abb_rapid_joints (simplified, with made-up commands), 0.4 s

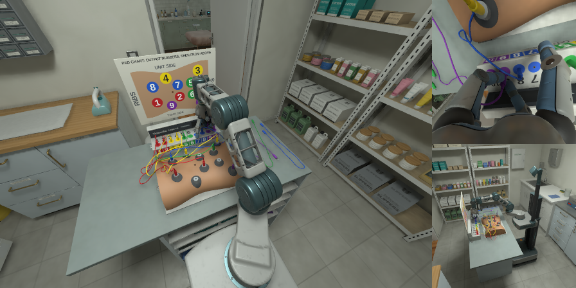R joints 33 -39 40 62 22 74 -48, 695 -94 997, 6 -10 -99, 85 53 0, 6, tips 0 -12 157, 96 0 157, 0 13 158, -96 0 156. Torso joints 593. Base. Camera 15 132 1567, 65 -27 -71, -38 -93 0
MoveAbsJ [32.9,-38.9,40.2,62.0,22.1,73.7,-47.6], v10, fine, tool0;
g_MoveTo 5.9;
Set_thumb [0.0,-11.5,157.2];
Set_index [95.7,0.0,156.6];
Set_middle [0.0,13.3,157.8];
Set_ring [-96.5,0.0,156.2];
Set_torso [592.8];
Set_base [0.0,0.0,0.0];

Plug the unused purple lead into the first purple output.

MoveAbsJ [36.1,-42.2,39.5,64.6,17.5,70.7,-42.8], v40, fine, tool0;
g_MoveTo 0.0;
Set_thumb [0.0,-2.8,152.7];
Set_index [96.9,0.0,155.6];
Set_middle [0.0,-2.1,149.7];
Set_ring [-96.8,0.0,156.0];
